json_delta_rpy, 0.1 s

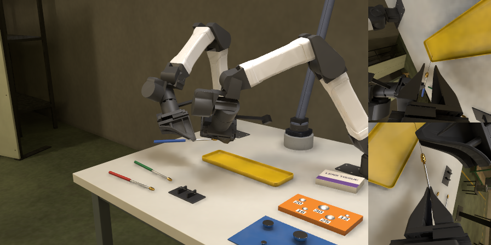R 390 -103 97, 25 70 -67, 52 49 70, 4. L 327 -21 100, -29 -68 -67, 50 49 -71, 22. Camera 1141 833 498, -58 -76 -28, -79 62 -4

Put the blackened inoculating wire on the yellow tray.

{"right": {"grip": 0.00}, "left": {"position": {"x": -0.2, "y": -0.1, "z": -0.5}}}
